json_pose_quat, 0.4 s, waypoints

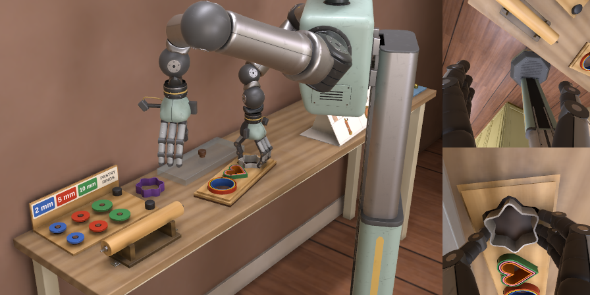R 316 -353 860, 0 1 -100, -94 33 0, 66, tips 0 -48 145, 23 39 146, 0 36 146, -23 39 147. L 430 225 1163, 0 0 -100, 0 -100 0, 126, tips 0 76 145, 23 -74 147, 0 -74 147, -23 -74 147. Base. Camera 30 1677 1879, 17 -89 -43, -98 -19 0
{"right": {"position": [0.316, -0.353, 0.860], "rotation": [0.002, -0.578, 0.816, 0.003], "gripper": 0.066, "thumb": [0.000, -0.048, 0.145], "index": [0.023, 0.039, 0.146], "middle": [0.000, 0.036, 0.146], "ring": [-0.023, 0.039, 0.147]}, "left": {"position": [0.430, 0.225, 1.163], "rotation": [0.001, 1.000, 0.000, -0.001], "gripper": 0.126, "thumb": [0.000, 0.076, 0.145], "index": [0.023, -0.074, 0.147], "middle": [0.000, -0.074, 0.147], "ring": [-0.023, -0.074, 0.147]}, "base": [0.000, 0.000, 0.000]}

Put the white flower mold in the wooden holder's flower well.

{"right": {"position": [0.321, -0.350, 0.876], "rotation": [0.003, -0.578, 0.816, 0.003], "gripper": 0.084, "thumb": [0.000, -0.057, 0.145], "index": [0.023, 0.051, 0.146], "middle": [0.000, 0.049, 0.146], "ring": [-0.023, 0.051, 0.147]}}
